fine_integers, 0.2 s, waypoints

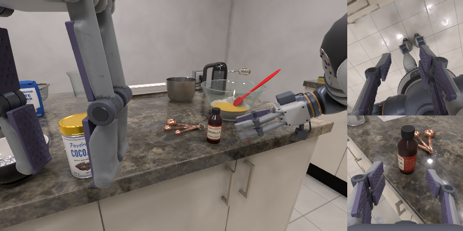R 489 -391 71, 58 68 -44, 76 -65 0, 68. L 281 -9 207, 0 0 -100, -38 -92 0, 46. Camera 151 -36 274, 86 -36 -37, -39 -92 0
48917,-39128,7067,-21335,-9761,-13237,6840,28106,-910,20701,30797,-6158,-34,4562

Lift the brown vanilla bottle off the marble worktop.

49207,-39232,6767,-21240,-9719,-13356,6839,28122,-888,20709,30611,-7048,-34,4564
